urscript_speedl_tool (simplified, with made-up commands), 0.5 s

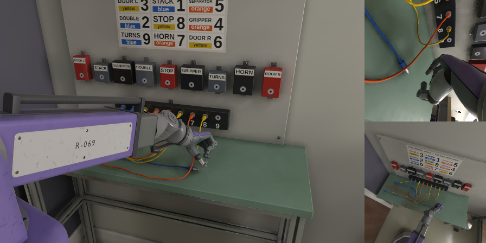R 82 527 814, 57 80 -19, 31 0 95, 7, tips 17 29 104, 18 66 105, 7 36 87, -9 31 78, -18 32 70. Base. Camera 1367, 0 42 91, 100 1 0

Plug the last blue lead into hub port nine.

speedl(in_tool([0.004, 0.000, 0.006, 0.00, 0.00, 0.00]), a=5)
rq_move(236)
set_thumb([0.000, 0.000, 0.000])
set_index([0.000, 0.000, 0.000])
set_middle([0.000, 0.000, 0.000])
set_ring([0.000, 0.000, 0.000])
set_little([0.000, 0.000, 0.000])
set_base([0.000, 0.000, 0.000])
